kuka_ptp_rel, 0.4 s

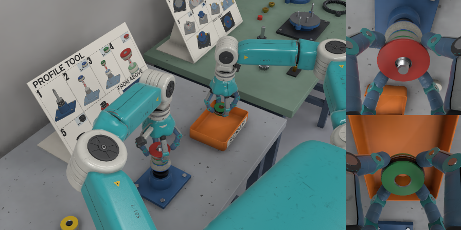R joints 75 72 -69 93 -86 87 68, 495 -374 87, 0 0 -100, -85 53 0, 43, tips 0 -28 122, 27 0 122, 0 28 122, -29 0 122. L joints 111 13 -88 65 -67 83 134, 459 -68 144, -1 0 -100, 45 89 -1, 57, tips 0 35 122, 35 0 123, 0 -36 123, -36 0 123. Torso joints 410. Base. Camera -130 463 950, 54 -53 -65, -70 -71 0

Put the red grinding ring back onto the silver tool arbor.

R: GRIP(28.6)
L: PTP_REL {A1 1.37, A2 0.67, A3 0.91, A4 -0.31, A5 0.94, A6 1.59, A7 -0.30}
L: GRIP(72.8)
L: SET_thumb({thumb_x 0.0, thumb_y 6.5, thumb_z 0.1})
L: SET_index({index_x 7.4, index_y 0.0, index_z 0.1})
L: SET_middle({middle_x 0.0, middle_y -6.4, middle_z 0.0})
L: SET_ring({ring_x -6.5, ring_y 0.0, ring_z 0.0})
